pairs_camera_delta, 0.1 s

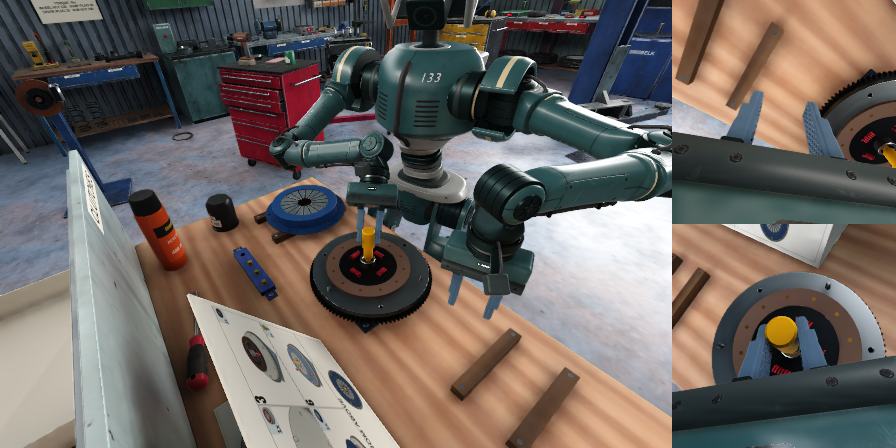R 71 32 678, -11 99 -12, -98 -8 19, 27. L 222 130 504, 4 80 60, -85 -29 45, 45. Base. Camera 593, -5 -79 -60

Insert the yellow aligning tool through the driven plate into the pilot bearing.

R: position x=+0 y=+2 z=+2 grip=-27 | base forward=+0 left=+0 turn_left=+0.0
